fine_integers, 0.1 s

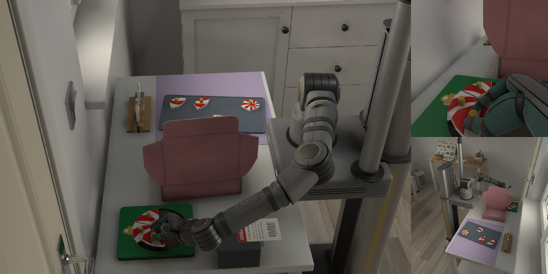R 523 249 48, 71 -6 -70, -10 -100 -2, 3, tips 13 27 105, 14 48 106, 6 37 57. Base. Camera 439 1242 1200, -4 -77 -64, -100 6 -1
52296,24933,4773,28723,-1499,12085,344,1333,2654,10466,1379,4800,10579,550,3716,5662,0,0,0

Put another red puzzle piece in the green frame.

52215,24816,4325,28837,-1287,11987,54,1349,3076,10358,1443,4325,10440,550,3720,5586,-11,-6,1
